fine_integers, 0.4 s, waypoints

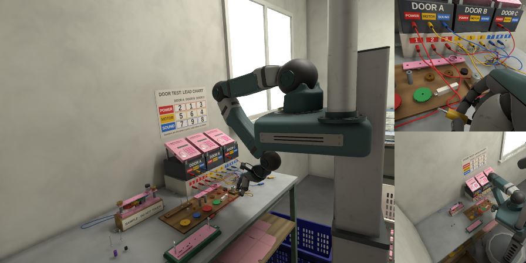R 317 -53 72, 38 34 -86, 57 -82 -7, 0, tips 18 35 106, 19 56 108, 7 45 63. Camera -76 733 527, 58 -79 -18, -81 -57 -10
31748,-5325,7234,-27157,-8200,-7003,10,1764,3524,10612,1944,5596,10758,665,4473,6300

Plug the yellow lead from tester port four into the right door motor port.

31425,-13719,11257,-28151,-3621,-6519,0,2065,5540,9315,2258,3757,9544,663,4469,6368
